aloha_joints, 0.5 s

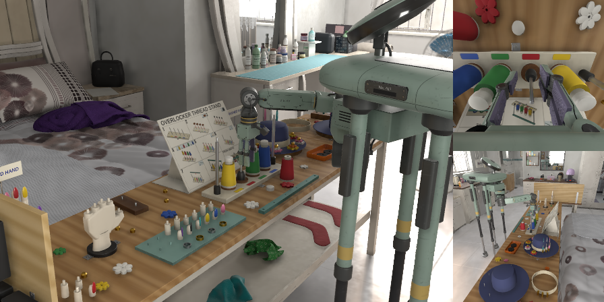R joints 52 98 -84 106 -81 93 -143, 710 9 114, 0 0 -100, -30 96 0, 42. Torso joints 621. Base. Camera -741 1205 786, 76 -57 -32, -60 -80 0
[0.916, 1.714, -1.470, 1.850, -1.410, 1.627, -2.496, 0.35, 0.621, 0.000, 0.000, 0.000]

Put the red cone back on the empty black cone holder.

[1.153, 1.749, -1.354, 1.932, -1.326, 1.710, -2.607, 0.35, 0.621, 0.000, 0.000, 0.000]
